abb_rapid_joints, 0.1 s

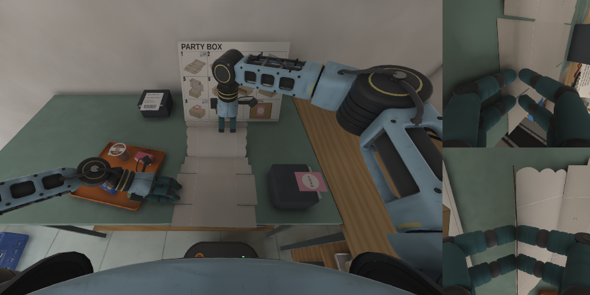R joints 97 12 -101 72 99 -83 -120, 525 -19 87, 1 0 -100, -100 1 -1, 0, tips 19 -5 107, 19 6 107, -19 6 108, -19 -5 107. L joints 80 87 -115 130 -56 37 -81, 303 149 17, -1 -78 -63, -1 -63 78, 2, tips 19 10 131, 19 -7 130, -19 -8 130, -19 10 131. Torso joints 628. Base. Head 0 54. Camera 125 1 518, 58 0 -81, 0 -100 0
T_ROB_R: MoveAbsJ [96.5,11.6,-101.0,71.9,98.6,-82.8,-120.0], vmax, fine, tool0;
T_ROB_R: g_MoveTo 0.0;
T_ROB_R: Set_thumb [18.6,-5.3,107.4];
T_ROB_R: Set_index [18.6,6.0,107.0];
T_ROB_R: Set_middle [-18.6,6.0,107.6];
T_ROB_R: Set_ring [-18.6,-5.4,107.2];
T_ROB_L: MoveAbsJ [80.1,86.6,-114.8,130.4,-56.3,37.1,-81.2], vmax, fine, tool0;
T_ROB_L: g_MoveTo 1.7;
T_ROB_L: Set_thumb [18.6,10.4,131.1];
T_ROB_L: Set_index [18.6,-7.5,129.9];
T_ROB_L: Set_middle [-18.6,-7.6,129.8];
T_ROB_L: Set_ring [-18.6,10.5,130.9];
Set_torso [627.6];
Set_base [0.0,0.0,0.0];
Set_head [0.0,54.4];

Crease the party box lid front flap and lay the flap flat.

T_ROB_R: MoveAbsJ [96.5,11.5,-101.0,71.7,98.7,-82.9,-120.1], vmax, fine, tool0;
T_ROB_R: Set_thumb [18.7,-0.4,103.4];
T_ROB_R: Set_index [18.6,-1.9,100.2];
T_ROB_R: Set_middle [-18.6,-2.6,100.3];
T_ROB_R: Set_ring [-18.6,1.6,102.0];
T_ROB_L: MoveAbsJ [79.7,86.4,-115.1,130.0,-55.7,36.8,-82.0], vmax, fine, tool0;
T_ROB_L: g_MoveTo 14.6;
T_ROB_L: Set_thumb [18.6,10.4,131.3];
T_ROB_L: Set_index [18.6,-20.7,133.9];
T_ROB_L: Set_middle [-18.6,-19.7,133.8];
T_ROB_L: Set_ring [-18.6,10.9,131.0];
Set_base [-0.1,-0.1,0.0];
Set_head [0.1,54.3];
